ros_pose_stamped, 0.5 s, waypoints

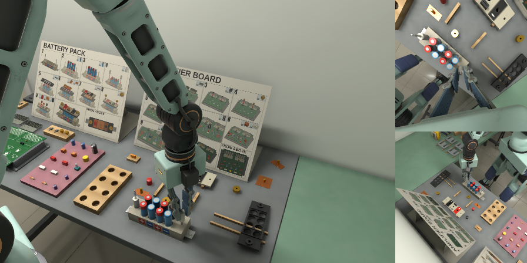R 398 -1 89, 0 0 -100, 97 -23 0, 15. Base. Camera 81 -350 675, 58 55 -59, 70 -72 2
pose: {position: {x: 0.3985, y: -0.0013, z: 0.0894}, orientation: {x: 0.785, y: 0.619, z: 0.000, w: 0.000}}
gripper: {position: 0.0148}
base: {forward: 0.0000, left: 0.0000, turn_left: 0.000}

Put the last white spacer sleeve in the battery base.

pose: {position: {x: 0.3980, y: -0.0008, z: 0.0708}, orientation: {x: 0.785, y: 0.620, z: 0.001, w: 0.001}}
gripper: {position: 0.0301}
